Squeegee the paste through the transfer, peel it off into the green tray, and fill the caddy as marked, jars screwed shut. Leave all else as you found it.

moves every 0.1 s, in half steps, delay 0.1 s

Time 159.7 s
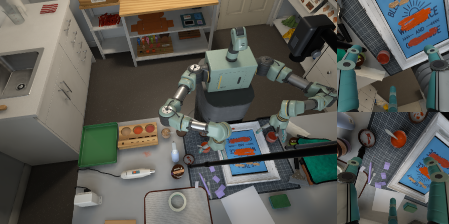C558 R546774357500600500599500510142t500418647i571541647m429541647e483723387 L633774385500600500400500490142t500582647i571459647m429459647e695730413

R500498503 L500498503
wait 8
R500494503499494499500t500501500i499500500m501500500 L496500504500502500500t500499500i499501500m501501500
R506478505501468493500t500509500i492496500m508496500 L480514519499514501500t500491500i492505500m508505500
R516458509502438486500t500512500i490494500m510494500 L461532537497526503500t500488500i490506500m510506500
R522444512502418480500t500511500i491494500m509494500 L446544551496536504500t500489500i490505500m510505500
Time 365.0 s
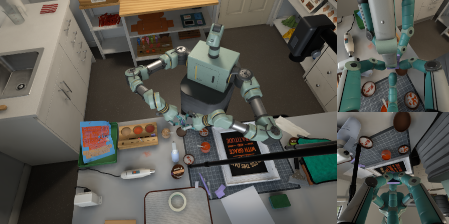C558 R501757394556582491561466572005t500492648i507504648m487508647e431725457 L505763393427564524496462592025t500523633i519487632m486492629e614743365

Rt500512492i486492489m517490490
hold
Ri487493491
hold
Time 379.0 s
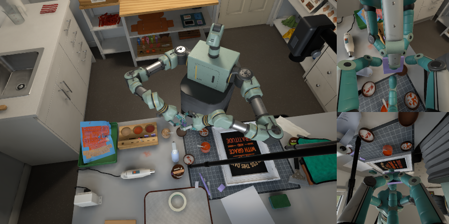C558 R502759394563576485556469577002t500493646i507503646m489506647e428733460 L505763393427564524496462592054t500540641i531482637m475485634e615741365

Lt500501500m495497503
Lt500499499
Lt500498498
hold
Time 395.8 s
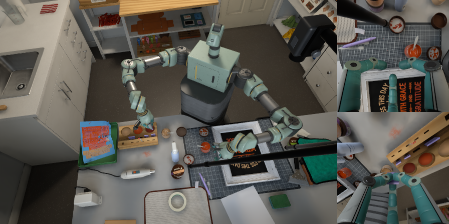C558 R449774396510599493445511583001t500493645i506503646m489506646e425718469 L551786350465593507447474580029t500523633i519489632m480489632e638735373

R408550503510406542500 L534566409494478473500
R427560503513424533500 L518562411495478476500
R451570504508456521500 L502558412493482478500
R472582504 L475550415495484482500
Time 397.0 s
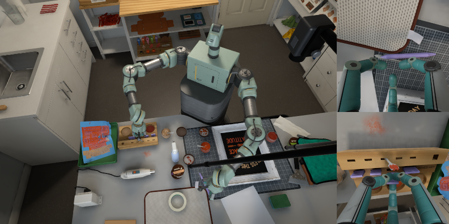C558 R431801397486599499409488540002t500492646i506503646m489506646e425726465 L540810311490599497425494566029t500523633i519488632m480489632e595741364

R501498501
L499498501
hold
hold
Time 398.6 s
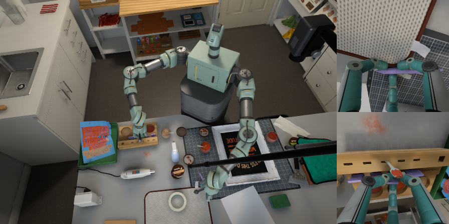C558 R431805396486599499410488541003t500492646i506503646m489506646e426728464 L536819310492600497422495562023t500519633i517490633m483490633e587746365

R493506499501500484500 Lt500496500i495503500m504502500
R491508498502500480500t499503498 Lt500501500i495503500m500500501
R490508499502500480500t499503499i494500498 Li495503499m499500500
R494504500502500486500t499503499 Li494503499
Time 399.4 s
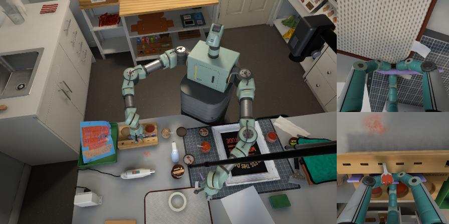C558 R429807396500600500409500541003t500492646i507503647m489506646e425732465 L536819310492600497422496562015t500516633i512494633m485492632e587747365

Lt500495497m508504496
hold
R501494501 L502496504
R503472503 L506488505
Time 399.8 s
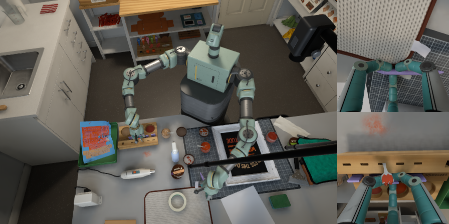C558 R429807396500600500409500541003t500492646i507503647m489506646e425732465 L536819310492600497422496562012t500514631i511496632m485492632e587747365

R509444505499504499500t499503498i495500498m508495496 L513478509
R528420517497528492500t500501500i498500500m503498499 L532466515
R551408530496554483500t500499500i501500500m499500500 L548460525i493502496
R570406542497574476500t500498500i502501500m498501500 L560458535
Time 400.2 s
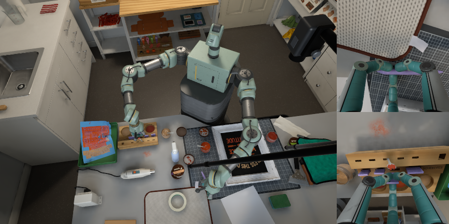C558 R432798397503600499413503549004t500492646i507504647m488507647e424728467 L539816312492600497422496563012t500514631i510496631m485492632e591745364

R577406546500582470500t500497499i503502499m498501499 L563458544501496501500
R580408546504582469500t500495500i504503500m497502499 L562456559508474510500
R579408544507582469500t500487500i512508500m490506499 L562452575517450520500
R578410542511582467500t500488500m492505500 L558452594525430529500
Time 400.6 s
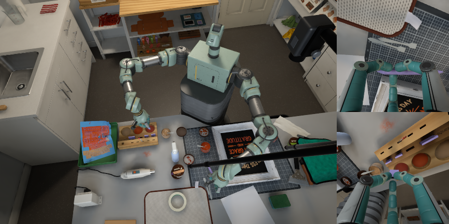C558 R446781405518598494449515585012t500487646i511506646m485508646e420723476 L550808320489599498417492555011t500514631i510496631m485492632e609740364

R577412537514582467500t500491500m496503500 L552450607531422531500
R572418533518580465500m499500501 L530444616537418531500
R568422527520578464500i502501500 L506438619538420529500
R567420518524576462500 L478438610535440527500
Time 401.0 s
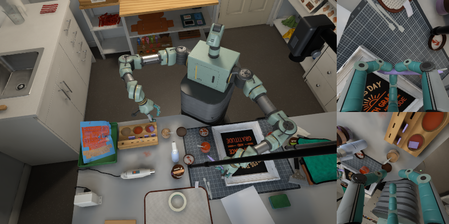C558 R460765411534594489500512599032t500476646i520512646m478512646e418722483 L557799339469595505405469508011t500513631i510496631m485492632e634741371

R571416508525572461500 L464444597529462524500
R576410485527566462500 L450450582521482522500
R579408464528562460500 L445454572514492521500
R575410441528558460500 L438454571511498521500
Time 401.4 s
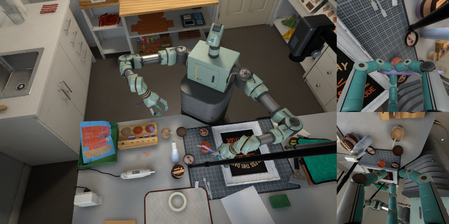C558 R474750411549586484543492590033t500476646i521512646m478512647e418721483 L550789356454588511412457480011t500513631i510496631m485492632e642742376

R565420432528554460500 L433452571509500519500
R543448450520536472500 L421448575509500519500
L413446575509500519500
R504494498 L409444577509500519500e445506474
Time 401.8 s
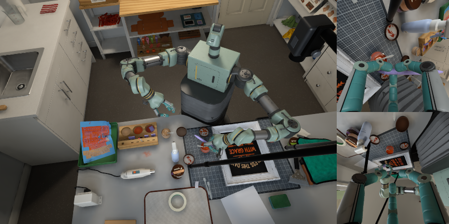C558 R485737400561577481563468571033t500476646i521512646m478512647e423718472 L537781369444581516418448476011t500513631i510496631m485492632e639743374

L407444578509500519500e438504473
L407444578508500521500e429504474
L407446575510500522500m509504495e425508475
L410448572509500519500
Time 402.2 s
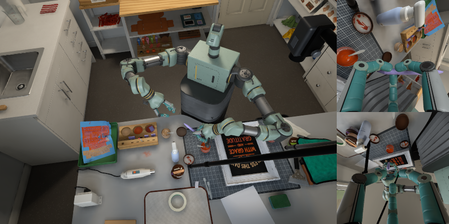C558 R485737400561577481563468571033t500476646i521512646m478512647e423719471 L520771382434573520425440473011t500513631i510496631m485492632e629743369

L417450568508500518500
R500498503 L441464549506500514500
L469480528
hold
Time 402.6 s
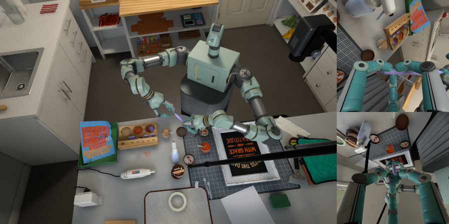C558 R485737400561577481563468571033t500476646i521512646m478512647e423719471 L506763393428565524431434470011t500513631i510496631m485492632e615744366

hold
hold
L501498501
hold
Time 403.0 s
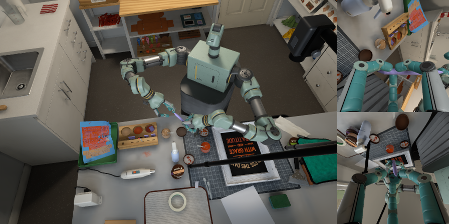C558 R485737400561577481563468571033t500476646i521512646m478512647e423719471 L506763393427564524432434470011t500513631i510496631m485492632e614745365

hold
hold
hold
L501498501
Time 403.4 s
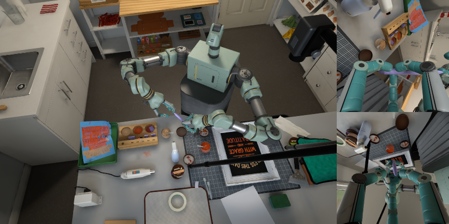C558 R485737400561577481563468571033t500476646i521512646m478512647e423719471 L505763393427564524432434470011t500513631i510496631m485492632e614745365

Li493501497
hold
hold
R523508505497504500500 Li493501496
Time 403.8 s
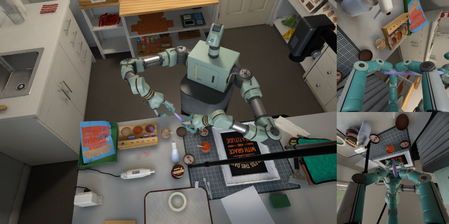C558 R485737400561577481563468571033t500476646i521512646m478512647e423719471 L506763393427564524432434470011t500513631i510496632m485492632e614745365

R541520505494506500500
R551532500
R545536495
R538540491
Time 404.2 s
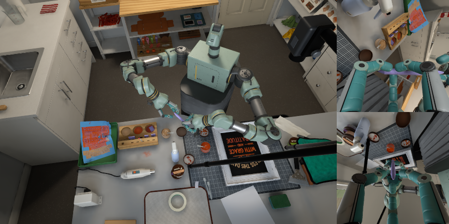C558 R491741400561576477565469570033t500476646i521512646m478512647e423721471 L506763393427564524432434470011t500513631i510496632m485492632e614745366

R536540490 L501498501
R534540490
R532538491
R522524493
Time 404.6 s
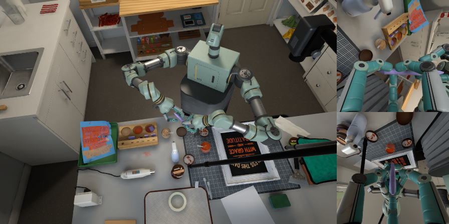C558 R498749397561576477565469570033t500476646i521512646m478512647e425725467 L506763393427564524432434470011t500513631i510496632m485492632e614745366

R513510498
hold
Rt500503501i497498500m504498500
Rt500504501i496498500m505498500
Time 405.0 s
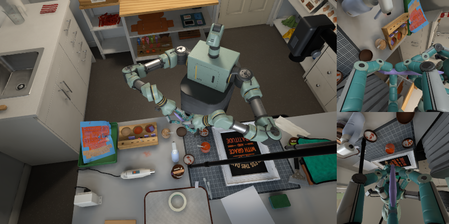C558 R500752397561576477565469570033t500476646i521512646m479512647e425727465 L506763393427564524432434470011t500513631i510496632m485492632e615745366

Rt500505500i496498500m505498500 Lm509503495
Rt500506500i496498500m505497500
Rt500506500i496498500m505497500 Lt500498499
Rt500505500i496498500m505497500
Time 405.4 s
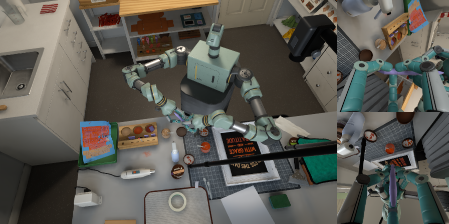C558 R500752397561576477564469570020t500482647i516510647m485509647e425727465 L506763393427564524432434470011t500513631i510496632m485492632e615745366

R500498503t500506500i496497500m505497500
Rt500506500i496497500m505497500
Rt500503500i496497500m505497500
R500498503t500502499i498499499m503499499 Lm508504495
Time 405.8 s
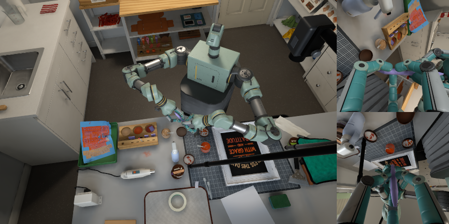C558 R500752397561576477565469570010t500488648i513507647m489506648e425727465 L506763393427564524432434470011t500513631i510496632m485492632e615745366

Rt500507496i492495495m508495494
Rt500512493i486492491m514492490
Rt500514492i483490489m517490488 Li492501496
Ri484491490m516491490
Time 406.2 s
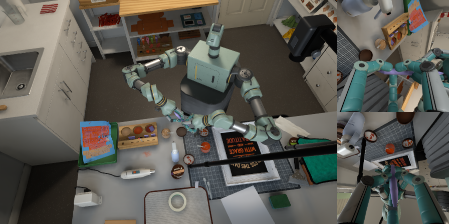C558 R500752397561576477565469570008t500489647i512507646m491505646e425727465 L506763393427564524432433470011t500513631i510497632m485492632e615745366

hold
hold
Lt500499500i496500498m505502498
Lt500501500i499500500m501500500
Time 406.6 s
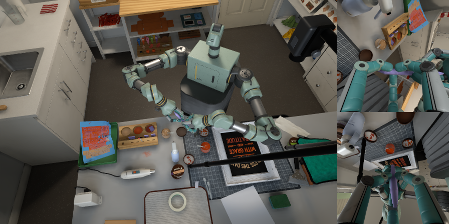C558 R500752397561576477565469570007t500489646i511507646m491505646e425727465 L506763393427564524432434470011t500513631i510497632m485492632e614745366

Lt500502500i501499500m499499500
Lt500503500i502498500m498499500
Lt500504499i503498499m497498499
Lt500508501i510493500m494496500
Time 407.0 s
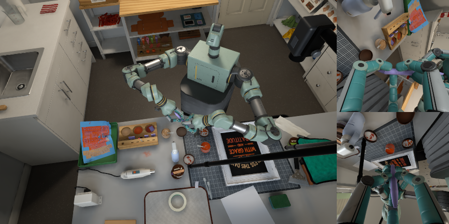C558 R500752397561576477565469570007t500489646i511507646m491505646e425727465 L506763393427564524432434470016t500516631i512496632m483491633e615745366

Lt500508501i511492501m493495500
Lt500506501i508493501m496497500
Lm499499500
Lm501500500
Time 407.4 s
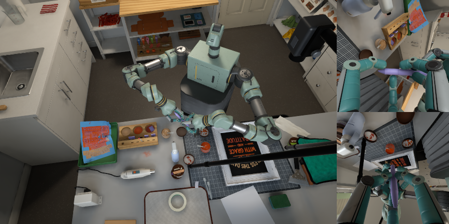C558 R500752397561576477564469570007t500489646i511507646m491505646e425727465 L506763393427564524432434470035t500524632i522488633m477487633e615745366

hold
Lt500501501
hold
hold
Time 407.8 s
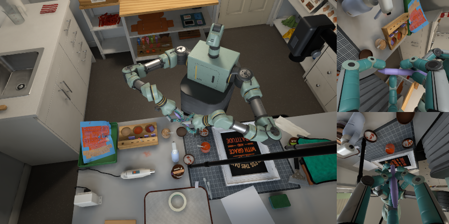C558 R500752397561576477565469570007t500489646i511507646m491505646e425727465 L506763393427564524432434470036t500526633i523487633m478487633e615745366

L511488499
L531472493
R493488505 L553468481496502496500t500507501i507496502m493496502
R476474508 L568480464488508492500t500510506i514492512m486492512
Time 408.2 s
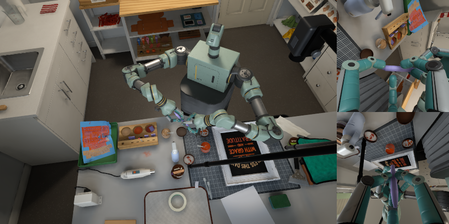C558 R499752397561576477564469570007t500489646i511507646m491505646e425727465 L509761392427564524432434470036t500526633i523487633m477487633e616744366

R448472507506508503500 L577506448480514487500t500516513i515491514m485491514
R416486500516518509500 L582530437472520480500
R393504492528530514500 L586546429468524476500
R380514486532536518500 L587552425468528473500
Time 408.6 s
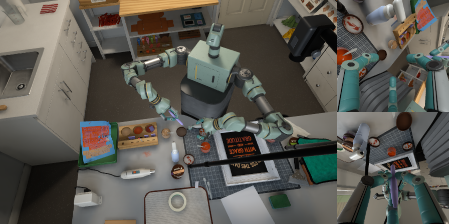C558 R489749397557579478570467564007t500489646i511507646m491505646e424724468 L523763382435573521424437485072t500543646i539478647m462478647e627740369

R376518485533538520500 L584554422469530472500
R376520482531540520500 L581554423469530472500t500502500
R375522483528540523500 L576558420472530472500
R375522483525542523500 L571560416473530473500
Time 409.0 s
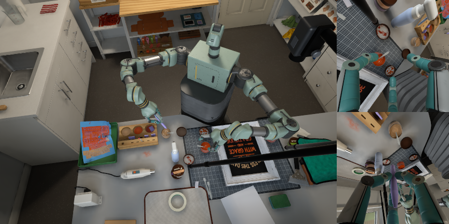C558 R466753394543589483586466538007t500489646i511507646m491505646e424718470 L539774368452586516414450511073t500544647i539478647m461477647e634737371

R376522485524542524500 L564564412476532473500
R377522483522542523500t500512494i485489490 L558564409476532473500
R377522483521544524500 L551568408479532473500
R376522482520544526500 L547570407480532471500
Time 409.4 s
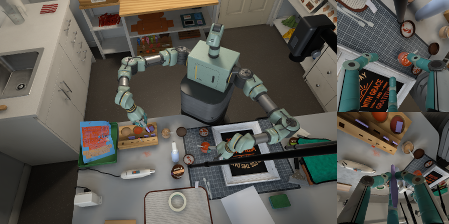C558 R443757390526596488596475509007t500489646i511507646m491505646e427713468 L551786351470595510412468534074t500545647i539478647m461477647e634736371

R375522483517544526500 L537568406482532470500
R375522483515544528500 L525564407483532471500
R382526484514544526500 L504558409485528475500
R395530485511544526500 L482552410488522481500
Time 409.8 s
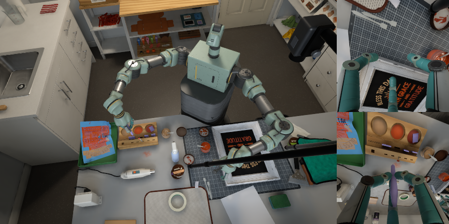C558 R420762387509599494598490480007t500489646i512506646m491505646e432711460 L558799334489599505416488553074t500545647i539478647m461477647e626735368

R413540489508536524500 L460546413492516485500
R440552494504522517500 L444538416494512489500
R463564499 L435530422495510490500
R483576504500504503500 L449518449
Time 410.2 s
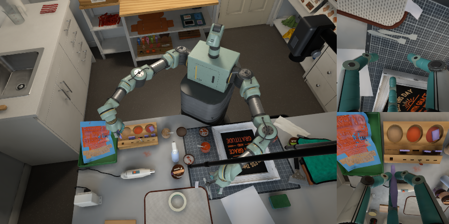C558 R404770384496600499592503461007t500489646i512506646m491505646e440716448 L551808317498600502422497562074t500545647i539478647m461477647e607738364

R496582504 L472506477
R505566507
R507534507
R506510505
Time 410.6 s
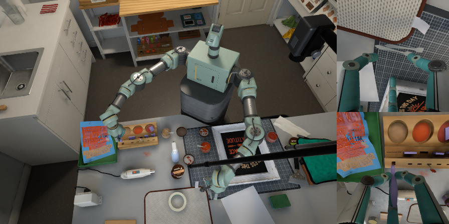C558 R403783384495600499591504460007t500489646i512506646m491505646e439724448 L546810312500600501423500564074t500545647i539478647m461478647e594739363

hold
hold
hold
L499496504
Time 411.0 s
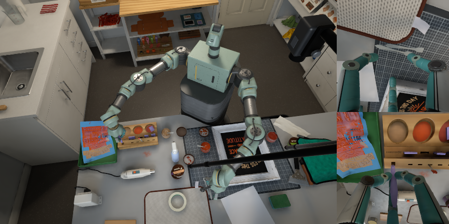C558 R403784384495600499591504460007t500489646i512506646m491505646e439725448 L546810312500600500423500564074t500545647i539478647m461478647e594739363

hold
hold
hold
hold
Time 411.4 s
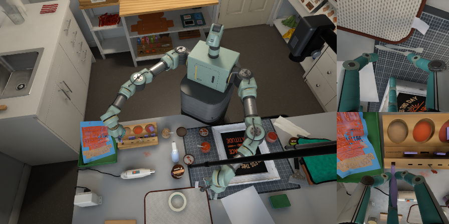C558 R403784384495600499591504460007t500489646i512506646m491505646e439725448 L546809312500600500423500564074t500545647i539478647m461478647e594739363

R506496508 L502496504
R508496510
hold
hold
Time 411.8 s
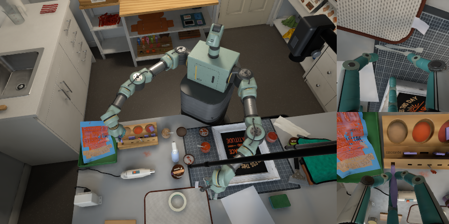C558 R403784384495600499591504460007t500489646i512506646m491505646e438725449 L546809312500600500423500564074t500545647i539478647m461478647e594739363

hold
R503508506 L503510479
R504518504 L505522456
R503524503i484491490m516491490 L505530453
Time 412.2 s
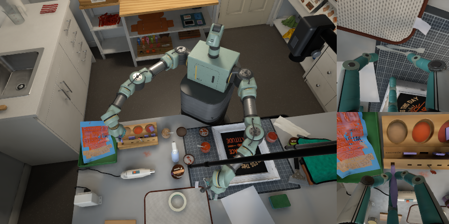C558 R403784384495600499591504460007t500489646i512506646m491505646e437725449 L546810310500600500423500564074t500545647i539478647m461478647e593739363

R501526501 L504530469
R502532504 L502522489
R503538506499498501500 L504512498
R502542507 L503504506
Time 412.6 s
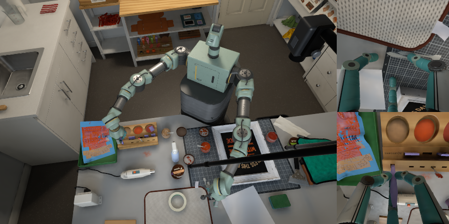C558 R403790384495600499591504460007t500489646i511507646m491505646e438728448 L546816303500600501423499564074t500545647i539478647m461478647e580745365

R500542506t500510495i488492493m512493493 L506502508
R502528504t500503499i496497498m504498498 L510502509
R503512503t500499500i501500500m499500500 L517502511
Rt500498500i502501500m498501500 L522502512
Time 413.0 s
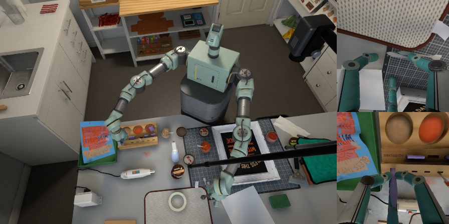C558 R403797384495600499592504461009t500488647i512507646m490505647e437732449 L547816304499600501423499563074t500545647i539478647m462478647e580745365

Rt500497500i503502500m498502500 L522500512t500495497i496502496m504502495
Rt500496500i503502500m497502500 L516494509t500490492i489506487m510506486
Rt500495500i504502500m496503500 L509484508499502499500t500490491i490506487m509506487
Ri501500500 L501480511499508499500t500499500i491505490m509505491
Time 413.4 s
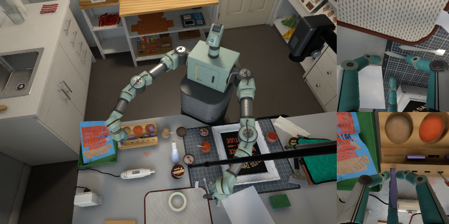C558 R403797384495600499592504461016t500484647i515509646m487507647e437733449 L550816305500600500423500564056t500538641i531482639m470482638e586744364

L497484519500514500500t500507506i491505496m509505497
L495488523500520500500i491505499m509505499
L494488524500522500500t500497497i498501499m501501499
L494488524500522500500t500489490i496502498m504502498
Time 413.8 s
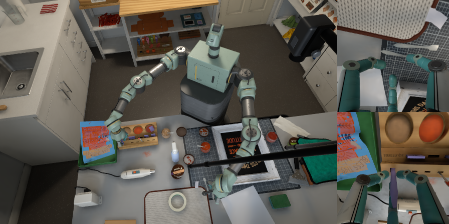C558 R403797384495600499592504461020t500481647i516509646m484509647e437732449 L549814307500600500429500570044t500543645i521488633m480488633e590742364

L494488524500520500500t500488488i496503500m504502500
L493490523500520500500t500486493i497502501m503502501
L494490522500518500500t500490497i497502501m503502501
L496492516500512500500t500492499
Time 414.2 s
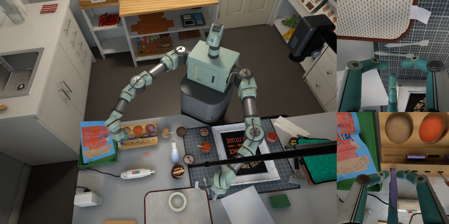C558 R403797384495600499592504461020t500481647i516509646m484509647e437732449 L548812311501600500439500579028t500526633i518490633m483490632e594740363

hold
L500496506501502501500t500496500
L499496504t500499499i497502498m503502498
Lt500498500i499500500m499500500
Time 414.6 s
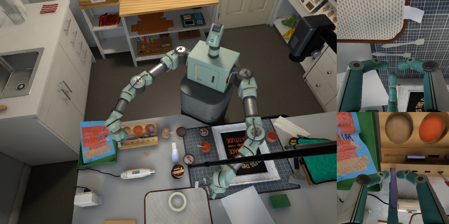C558 R403797384495600499592504461020t500481647i516509646m484509647e437732449 L548812312500600500442500581021t500519633i516491633m484491632e595740363

Li501500500m499500500
hold
hold
R503468506t500496500i504503500m496502500
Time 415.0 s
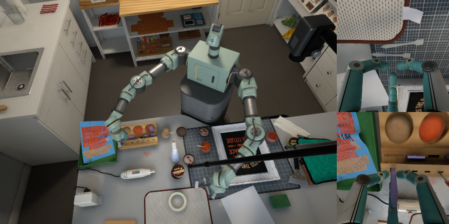C558 R403797384495600499592504461020t500481647i516509646m484509647e437732449 L547812312500600501442500581020t500518633i516491632m484491632e595740363

R503440506
R503416506
R506418508t500497500i503502501m497502500
R512430522501498499500t500489500i510505501m491506500
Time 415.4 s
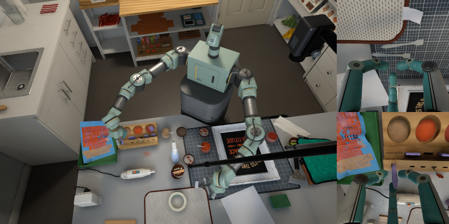C558 R403787384495600498592504461029t500478647i519511646m481511647e437728449 L547812312500600501442500581020t500518633i516491632m484491632e595740363

R522450539501494499500t500482500i516509500m484509500
R533474559501490499500t500476500i521512500m479512500
R542494573500486497500t500475500i523513500m476513500
R549506583500484497500t500474500i524514500m476514500
